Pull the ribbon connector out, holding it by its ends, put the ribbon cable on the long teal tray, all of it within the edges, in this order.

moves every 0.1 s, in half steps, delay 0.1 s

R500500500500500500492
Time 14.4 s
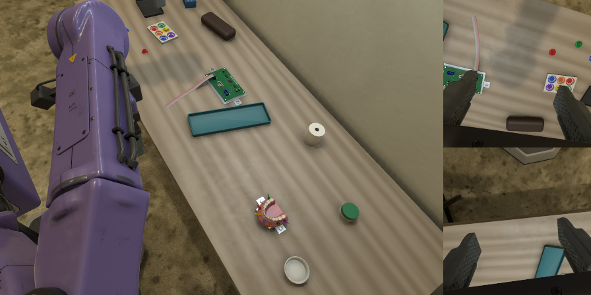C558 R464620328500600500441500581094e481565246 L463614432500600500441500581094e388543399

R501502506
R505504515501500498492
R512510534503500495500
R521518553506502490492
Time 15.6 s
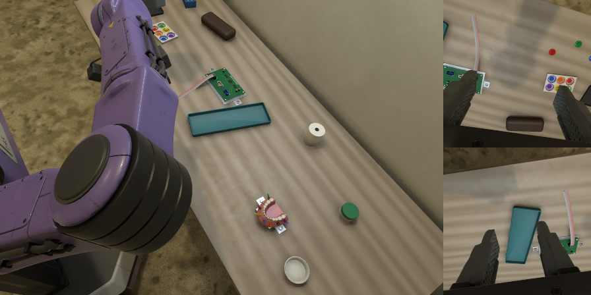C558 R479634367522597514443501583047e486561280 L463614432500600500441500581094e388543399

R542542617514504481500
R544542618516502479492 L500500500
R542542617516502479500
R542544617516502479500
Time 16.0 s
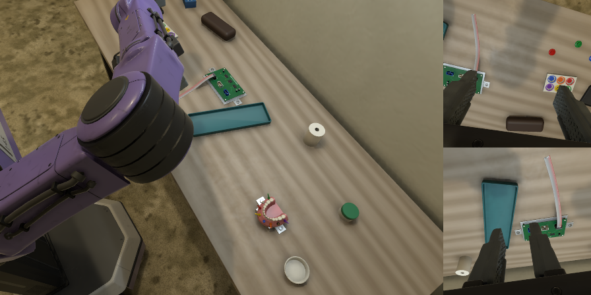C558 R487642388534592521445501584031e484565298 L463615432500600500441500581094e388543399

R542544614516502479500
R543544612514502481500
R538542604513502482500
R533536590512502484500
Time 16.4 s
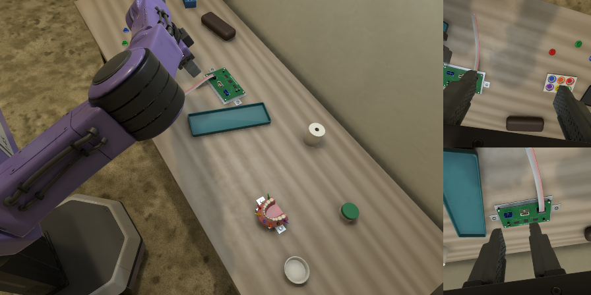C558 R495650408544586527447501585031e480574315 L463615432500600500441500581094e388543399

R526528568510500488500
R518518547508500491500
R510510525504500493500
hold
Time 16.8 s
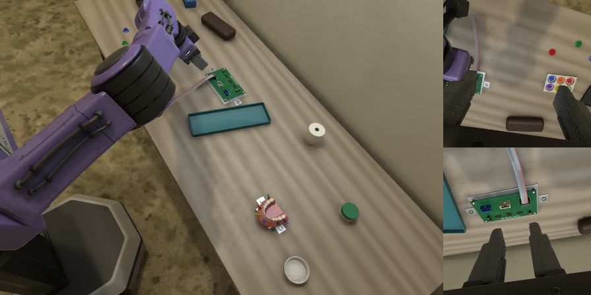C558 R498654418549582530447500585031e477579322 L463615432500600500441500581094e388543399

hold
hold
R502500501
R506506506
R511512512501500503500
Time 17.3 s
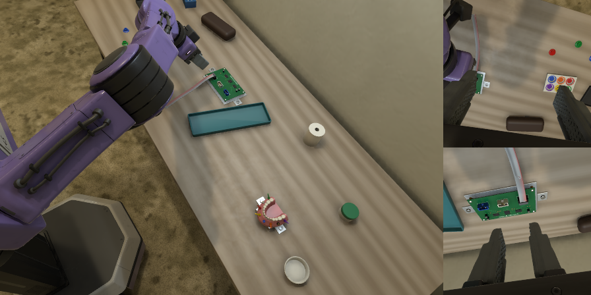C558 R499654419550581531447500585031e476581323 L463615432500600500441500581094e388543399

R522524521498500503500
R534536533497500505500
R544552542497500505500
R548560547496500507500
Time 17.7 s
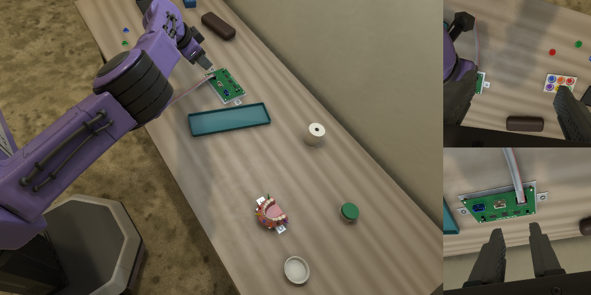C558 R503659423548583529447500585031e474589328 L463614432500600500441500581094e388543399

R543564541
R530562531498498503500
R518552516
R507538507
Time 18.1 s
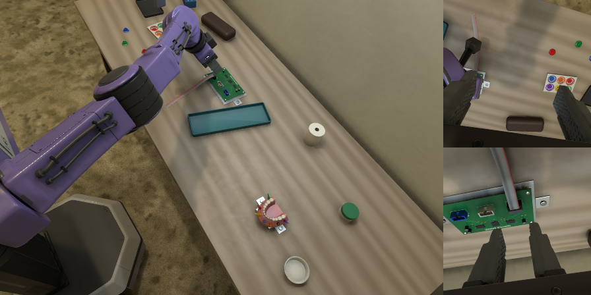C558 R510670430545585528447501585031e467604335 L463615432500600500441500581094e388543399

R502524501
R500516500
hold
hold
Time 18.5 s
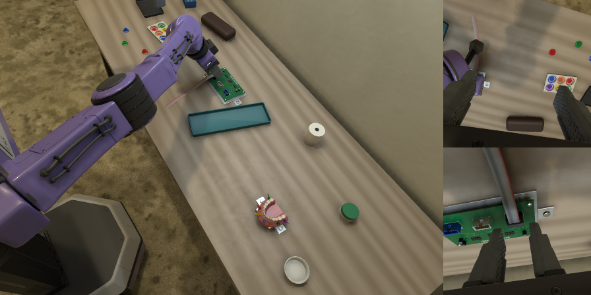C558 R511675430545585528447501585031e466607336 L463615432500600500441500581094e388543399

hold
R500500500502500501469
hold
hold
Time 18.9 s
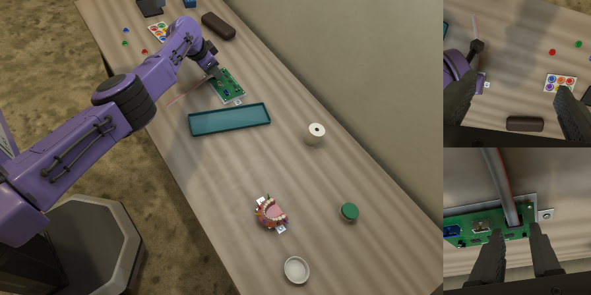C558 R511675430545585528447500585017e466607336 L463615432500600500441500581094e388543399

hold
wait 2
R500492500
R500486500
R500474500
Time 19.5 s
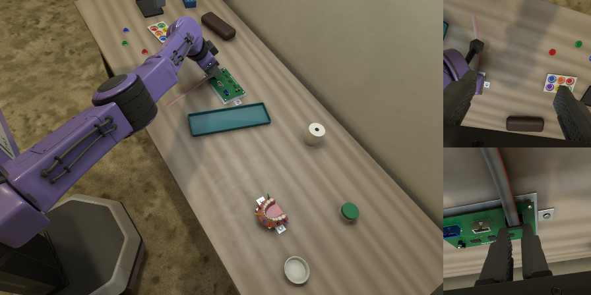C558 R511675430545585528447500585016e466607336 L463615433500600500441500581094e388543399

R500462500
R500458500
R498470499
R500486500
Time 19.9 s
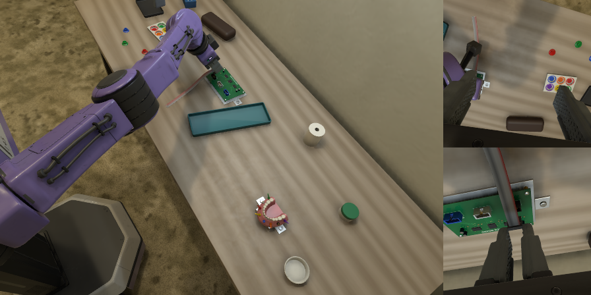C558 R511669430545585529447500585016e468603335 L463614432500600500441500581094e388543399

hold
hold
hold
R499488497500502500500
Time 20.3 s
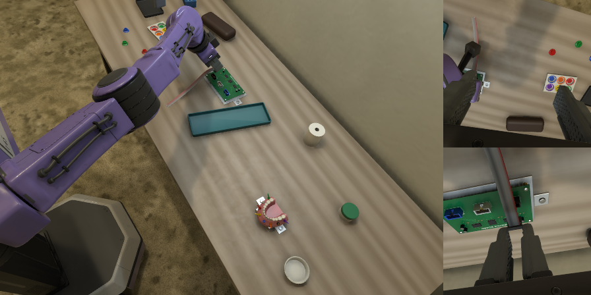C558 R511668430545585529447500585016e468602335 L463615432500600500441500581094e388543399

R500476496
R505450492
R507424488500504500500
R510398480500506500500
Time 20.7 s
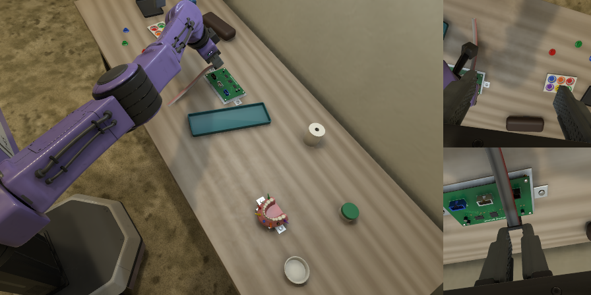C558 R512660429545585528448500585016e470597333 L463615432500600500441500581094e388543399

R513382472497510501500
R520380456497514501500
R530388441499518502500
R541412420500524500500
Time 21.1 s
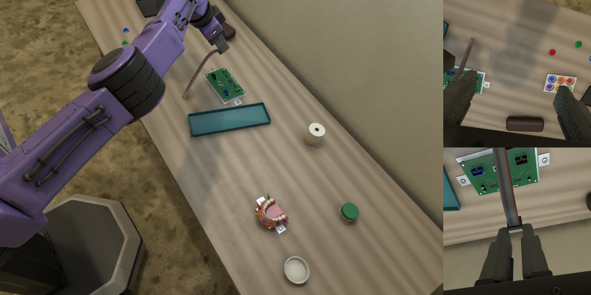C558 R515640422548585524455500589015e473583327 L463615432500600500441500581094e388543399

R550436402500532500500
R557466387499536502500
R559486384499536502500
R554500392499534502500
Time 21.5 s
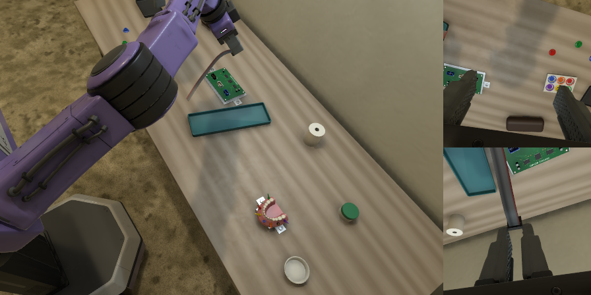C558 R524631404551585515473499596015e480573314 L463615432500600500441500581094e388543399

R546504408497530501500
R533502433497522501500
R522502454497514501500
R512500477500508500500
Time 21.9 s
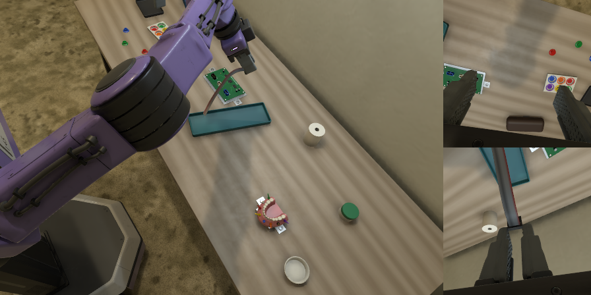C558 R531631390552585507487500599015e483570306 L463615432500600500441500581094e388543399

hold
hold
hold
hold
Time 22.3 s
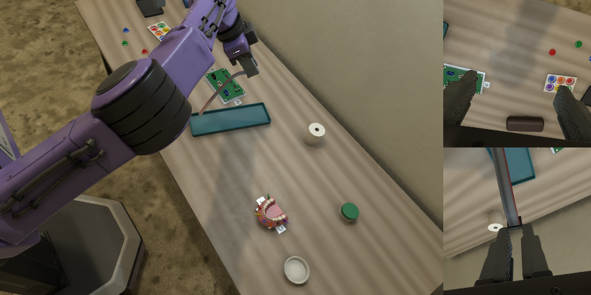C558 R532631389553585506489500599015e484570305 L463615432500600500441500581094e388543399

hold
hold
hold
hold
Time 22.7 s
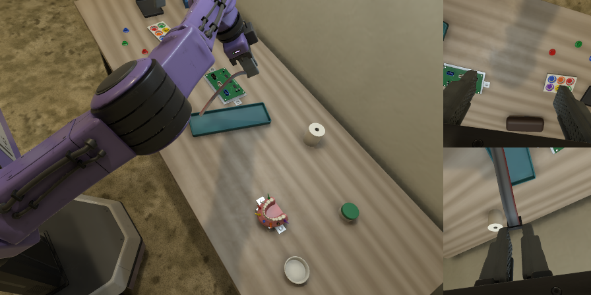C558 R532631389553585506489500599015e484570305 L463615432500600500441500581094e388543399

hold
hold
hold
hold
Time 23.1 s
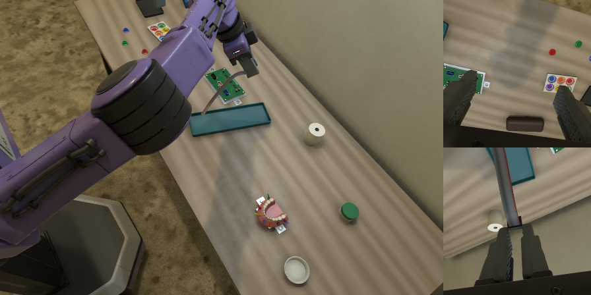C558 R532631389553585506489500599015e484570305 L463615432500600500441500581094e388543399

hold
hold
hold
hold
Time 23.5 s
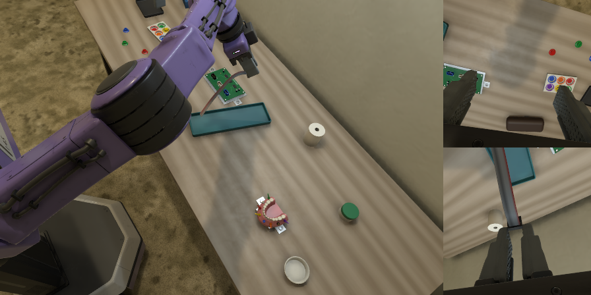C558 R532631389553585506489500599015e484570305 L463615432500600500441500581094e388543399

hold
R500510500
R500522500
R504544500
R511562502
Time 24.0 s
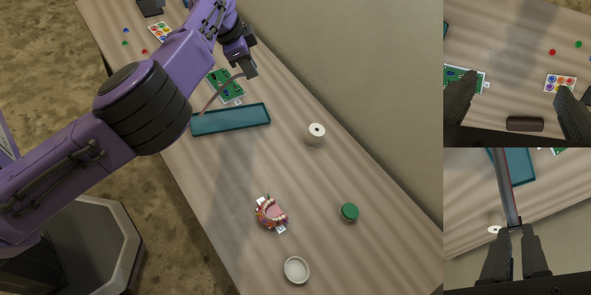C558 R532635389553585506489500599015e484571306 L463614432500600500441500581094e388543399

R525582506
R540596511
R551604516
R558604517
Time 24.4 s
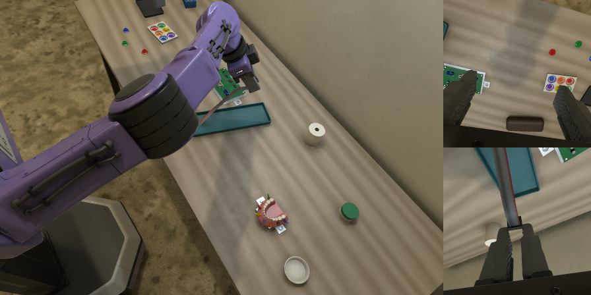C558 R537649390552585505489500599015e486578309 L463614432500600500441500581094e388543399

R554602515
R546598513
R532590509
R517576506
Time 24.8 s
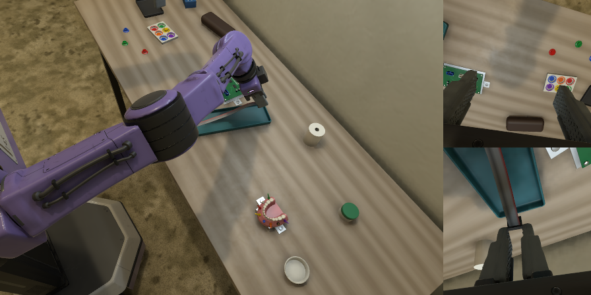C558 R546667393552585505489500599015e486593316 L463615432500600500441500581094e388543399

R508556503
R502536501
R500520500
hold
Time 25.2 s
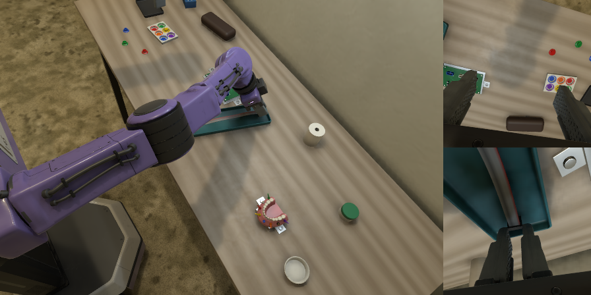C558 R548677394553585506489500599015e484603319 L463615432500600500441500581094e388543399

R500502500
hold
hold
R500500500500500500515
hold
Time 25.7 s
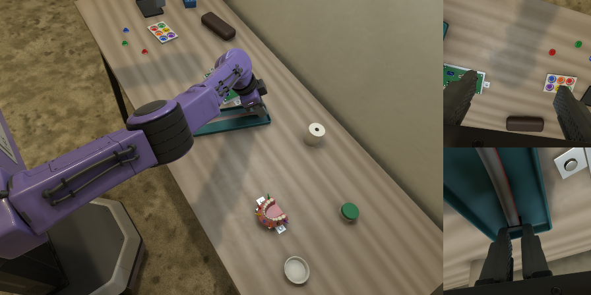C558 R548678394553585506489500599031e484603319 L463615432500600500441500581094e388543399

hold
hold
R498496499
R498488499
R494472498
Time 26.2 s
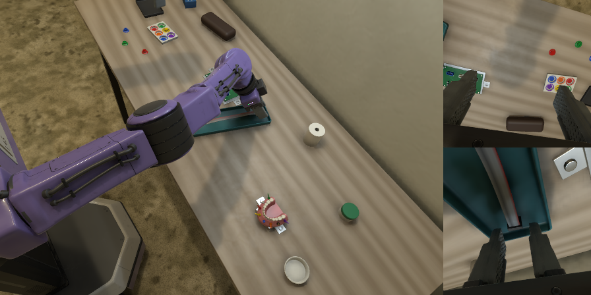C558 R547677393553585506489500599030e485602319 L463615432500600500441500581094e388543399

R487454499
R481434497
R476416497
R476412497500500500540
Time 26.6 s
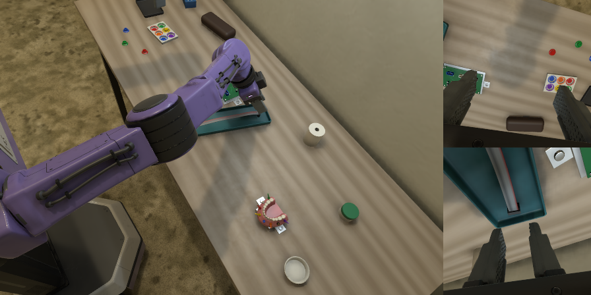C558 R545666393553585506489500599030e486593316 L463615432500600500441500581094e388543399

R476418497499500502540
R481436497499500502540
R487454499499500502527
R493474500
